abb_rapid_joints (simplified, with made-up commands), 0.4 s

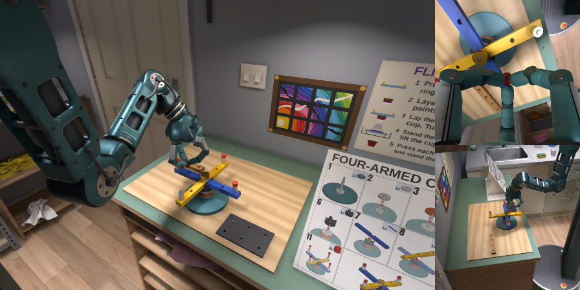R joints -38 2 116 -39 -102 -119, 371 143 161, 0 0 -100, -80 60 0, 9, tips 0 -13 137, 11 6 137, -11 6 137. Torso joints 826. Base. Camera 115 -361 547, 51 70 -50, 80 -59 -1
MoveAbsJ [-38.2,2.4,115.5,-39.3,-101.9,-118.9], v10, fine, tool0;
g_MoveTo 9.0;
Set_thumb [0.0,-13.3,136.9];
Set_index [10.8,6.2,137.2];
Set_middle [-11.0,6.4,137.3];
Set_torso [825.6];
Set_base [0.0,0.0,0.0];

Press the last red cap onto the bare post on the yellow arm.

MoveAbsJ [-36.6,-7.1,121.7,-42.2,-106.2,-109.3], v200, fine, tool0;
g_MoveTo 0.0;
Set_thumb [0.0,-3.3,128.8];
Set_index [-1.2,-2.8,126.2];
Set_middle [1.0,-2.6,127.3];
